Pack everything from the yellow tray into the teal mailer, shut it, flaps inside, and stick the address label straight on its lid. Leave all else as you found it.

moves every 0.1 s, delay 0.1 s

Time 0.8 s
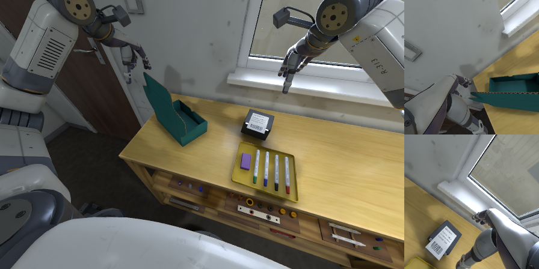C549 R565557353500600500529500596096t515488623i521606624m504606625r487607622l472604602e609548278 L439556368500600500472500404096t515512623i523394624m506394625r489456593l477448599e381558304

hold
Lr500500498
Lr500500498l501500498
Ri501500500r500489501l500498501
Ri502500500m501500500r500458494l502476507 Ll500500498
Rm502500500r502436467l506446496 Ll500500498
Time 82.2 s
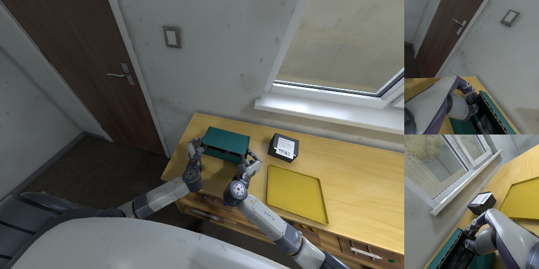C549 R549637335495525597600500506014t516529625i525558627m508558625r490542557l478542551e585631231 L499636352563525574576500435014t515468624i524438625m507440625r490458557l478459551e417633261

Rt499502500i498508498r500499503l501498504 Lm499495501r500501504
Ri499499500r500500502l501499506 Li499500500m500501501r500500503l500500503
Ri500495501r500501504l501499504 Li500502501r500500502l500499503
Rt500501500r500500504l500500503 Lm500503500r500500502
Lr500500502l500500502
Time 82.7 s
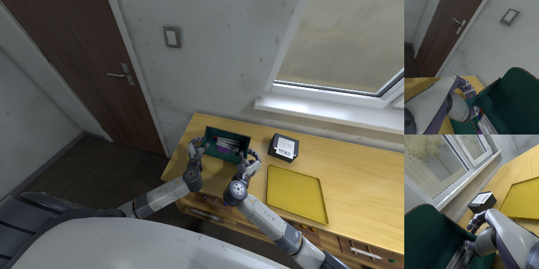C549 R549637335494526597600500506021t515529625i524566625m507565625r490541563l479539558e585631231 L500637352563525573576500435021t516471624i524435625m507435625r490460562l478460557e417633261

R501494493499500500500l500500501 L495494495499500501500r500500502
R502484481497500500500r500499501 L487484487498500502500r500500502l500500501
R503475473495499498500r500499501 L480477483496502504500r500500502l501500501
R504472472492498494500r500499501 L478477485494505507500e470487503
R504475479491496491500m499500501 L480483494492508510500e467483513
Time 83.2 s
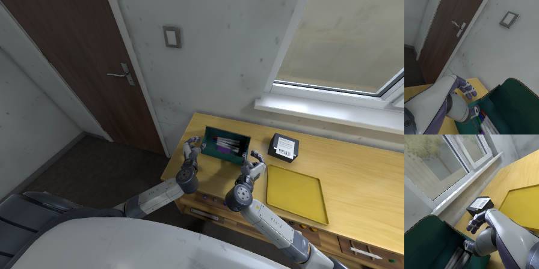C549 R550630328494531595600498507020t515529625i524564625m507565625r490540565l478539560e587630228 L494631347563531571575500434021t516471624i524436626m506435625r490460565l479460559e412632260

R503481487491495490500 L484490503492510512500e469479521
R503484493491495489500 L487493508491512513500
R502485495492495489500e511492508 L488495509491513513500
R501485495492495489500e511492510 L488495509491513513500
R500486496492495489500 L488495510492512513500
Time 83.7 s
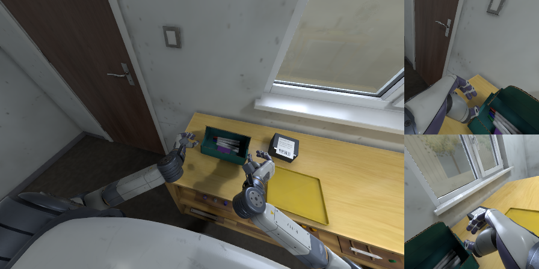C549 R551621321493546589597482517020t515529625i524564625m506565626r490540566l479539560e594627228 L487627348566554553560504420021t516471624i524436626m506436625r490460566l479460559e397621269

R499486497493495489500 L489495510492512513500
R498486498493495488500 L490496510492513514500
R495486499494495487500 L492496510493513514500
R492486500495495487500 L493497512495513514500
R490486501496495487500e491503510 L494498512496512515500
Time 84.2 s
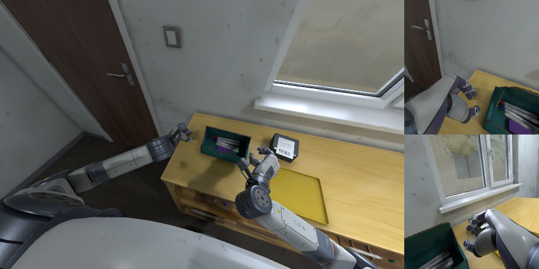C549 R550615320497558582589465528020t515529625i524564625m506565626r490540566l479539560e597624233 L482625352560574531541505409021t516471624i524436626m506436625r490460566l479460559e387607282

R489486502497495487500e486507506 L495498512496512515500
R488487502497495487500e483509504 L497498513497512515500
R487487503497496487500e485506507 L499499514499513515500
R487487503497496487500e486503509 L500500514500513516500
R486487504497495486500e486504508 L501500514501513516500
